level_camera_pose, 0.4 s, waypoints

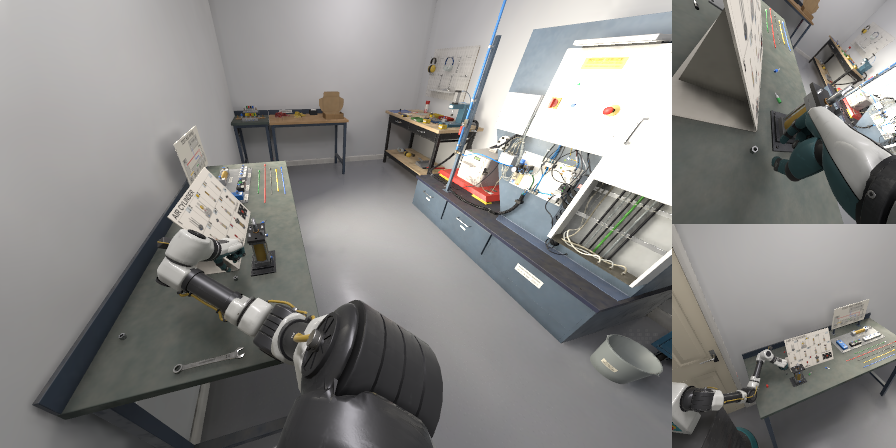R -343 548 536, 2 100 9, 19 -9 98, 13, tips 15 27 124, 15 66 126, 7 43 74, -10 40 66, -22 39 59. Base. Head -74 35. Camera 1510, 1 58 82, 100 -1 0
R414637384502600509519491598013t500500500i500500500m500500500r500500500l500500500 B500500500 E500500

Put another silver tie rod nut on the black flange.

R410652389500600500523500597013r500500499l500500499
